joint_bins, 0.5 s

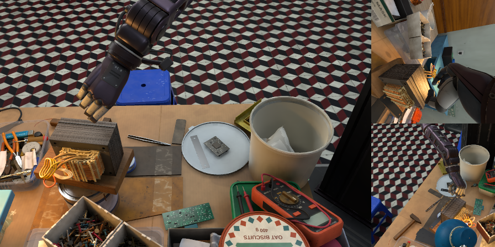R joints 24 72 -33 95 49 -37 -21, 531 -438 273, 36 -50 -79, 81 58 0, 4, tips 14 27 91, 15 52 92, 5 36 63, -8 34 55, -18 33 50. Torso joints 600. Camera 750 46 740, -49 -51 -71, -70 71 -2

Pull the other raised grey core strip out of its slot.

131 113 119 96 139 148 101 0 128 133 128 128 124 128 128 128 128 128 128 128 128 128 128 128
